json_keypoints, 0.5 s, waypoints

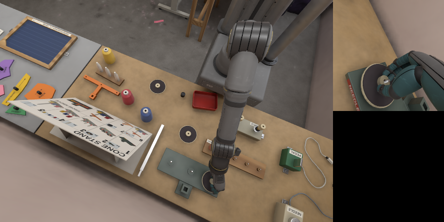R 552 116 42, 1 -1 -100, 88 47 1, 18, tips 12 24 104, 17 55 105, 3 55 105. Base. Camera 620 -101 761, -35 -10 -93, -40 91 5
{"arm": {"points": [549.8, 117.0, 161.8, 534.7, 107.4, 41.7, 568.4, 125.3, 42.1], "thumb": [12.3, 24.2, 104.1], "index": [17.3, 55.2, 105.0], "middle": [3.2, 54.7, 104.8]}, "base": [0.0, 0.0, 0.000]}

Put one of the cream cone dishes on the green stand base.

{"arm": {"points": [538.9, 105.9, 193.2, 518.6, 93.5, 73.0, 562.6, 116.8, 73.4], "thumb": [12.0, 16.8, 104.2], "index": [17.4, 62.9, 105.0], "middle": [3.2, 62.5, 104.9]}}
